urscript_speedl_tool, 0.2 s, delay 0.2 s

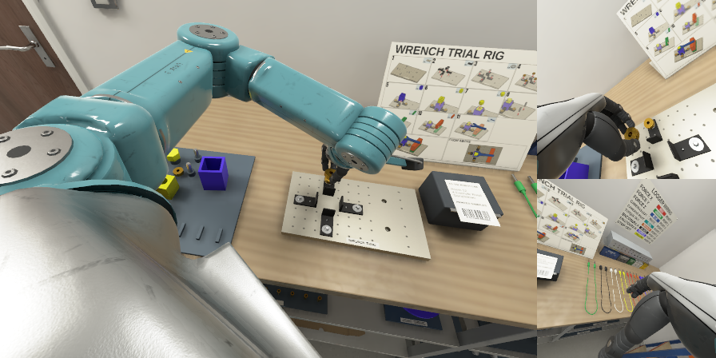R 548 173 21, 0 100 1, 77 0 64, 96, tips 15 -12 123, 21 106 124, 4 106 125. L 140 403 362, -1 100 5, 7 5 -100, 19, tips 15 -30 124, 24 -63 125, 6 -64 124. Base. Head 50 50. Camera 518, 0 76 65, 100 0 0

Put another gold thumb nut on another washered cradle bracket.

speedl(in_tool([0.000, 0.000, 0.000, 0.00, 0.00, 0.00]), a=5) # right
rq_move(0) # right
set_thumb([0.000, 0.000, 0.000]) # right
set_index([0.000, 0.000, 0.000]) # right
set_middle([0.000, 0.000, 0.000]) # right
speedl(in_tool([0.091, 0.057, 0.158, 0.00, -0.01, 0.05]), a=5) # left
rq_move(245) # left
set_thumb([0.000, 0.000, 0.000]) # left
set_index([0.000, 0.000, 0.000]) # left
set_middle([0.000, 0.000, 0.000]) # left
set_base([0.000, 0.000, 0.00])
set_head([0.00, 0.00])
